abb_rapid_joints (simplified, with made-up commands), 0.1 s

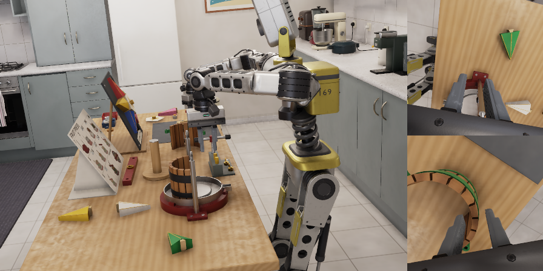R joints 65 86 -76 75 -89 79 -145, 362 -593 150, 0 0 -100, -73 -69 0, 33. L joints 132 69 -124 117 -75 89 134, 369 310 292, 0 0 -100, 100 0 0, 27. Torso joints 471. Base. Camera 467 1764 776, -6 -95 -29, -99 8 -8
T_ROB_R: MoveAbsJ [65.5,86.0,-76.4,75.1,-88.9,79.0,-144.5], v10, fine, tool0;
T_ROB_R: g_MoveTo 32.6;
T_ROB_L: MoveAbsJ [132.4,69.1,-123.9,117.1,-74.7,89.5,133.5], v10, fine, tool0;
T_ROB_L: g_MoveTo 27.2;
Set_torso [470.9];
Set_base [0.0,0.0,0.0];

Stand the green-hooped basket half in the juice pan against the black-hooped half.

T_ROB_R: MoveAbsJ [62.9,85.2,-77.8,74.7,-88.5,75.0,-143.6], v150, fine, tool0;
T_ROB_R: g_MoveTo 32.1;
